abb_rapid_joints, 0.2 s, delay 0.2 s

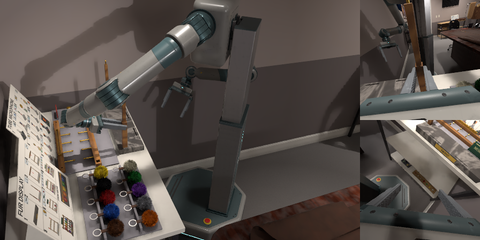R joints -32 10 -14 125 -150 69 -68, 261 -65 816, 24 54 -80, 96 -22 14, 128. L joints 49 53 -87 67 132 -100 -136, 369 353 938, -71 -61 -35, -65 76 -1, 23. Torso joints 905. Base. Camera -277 1505 1828, 25 -80 -54, -94 -32 5
T_ROB_R: MoveAbsJ [-31.9,9.8,-13.9,125.2,-150.3,68.7,-67.8], vmax, fine, tool0;
T_ROB_R: g_MoveTo 128.0;
T_ROB_L: MoveAbsJ [49.5,52.9,-87.2,67.4,131.8,-100.5,-136.1], vmax, fine, tool0;
T_ROB_L: g_MoveTo 23.3;
Set_torso [905.1];
Set_base [0.0,0.0,0.0];

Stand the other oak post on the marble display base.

T_ROB_L: MoveAbsJ [49.1,51.5,-87.2,64.8,131.4,-101.1,-136.9], vmax, fine, tool0;
T_ROB_L: g_MoveTo 0.3;
